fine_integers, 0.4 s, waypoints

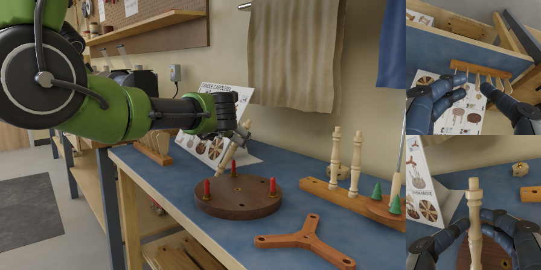R 536 -99 155, 83 14 -53, 3 -98 -21, 11, tips 0 -12 145, 12 16 146, -12 16 147. L 358 309 232, 50 3 -87, -1 100 3, 17, tips 0 18 146, 12 -17 146, -12 -17 146. Base. Camera -72 -590 361, 68 69 -24, 71 -70 -3
53570,-9947,15535,-25809,1104,-13969,1138,0,-1229,14461,1152,1611,14590,-1151,1627,14653,35823,30900,23198,26,26197,429,1746,0,1779,14570,1151,-1676,14642,-1152,-1676,14642,0,0,0

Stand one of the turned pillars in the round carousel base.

48472,-6010,18832,-22115,-2011,-19272,0,0,177,13859,1151,553,14169,-1152,264,14169,35808,30902,23202,28,26197,435,1783,0,1806,14578,1152,-1712,14653,-1151,-1712,14653,3,19,3
